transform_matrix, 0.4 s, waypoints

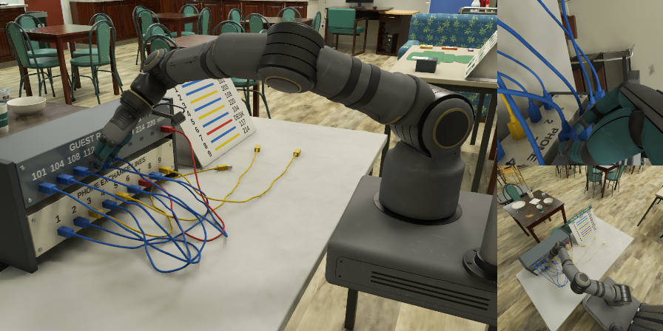R 633 148 978, 53 5 -85, -9 100 0, 4, tips 14 29 105, 13 52 105, 6 38 52. Base. Camera 48 768 1312, 37 -84 -39, -91 -40 0
matrix: -0.845 -0.091 0.526 0.633 -0.078 0.996 0.048 0.148 -0.528 0.000 -0.849 0.978; gripper: 0.004; thumb: 0.014 0.029 0.105; index: 0.013 0.052 0.105; middle: 0.006 0.038 0.052
base: 0.000 0.000 0.000

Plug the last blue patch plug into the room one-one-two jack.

matrix: -0.846 -0.090 0.526 0.640 -0.077 0.996 0.048 0.147 -0.528 0.000 -0.849 0.977; gripper: 0.000; thumb: 0.014 0.040 0.101; index: 0.015 0.042 0.102
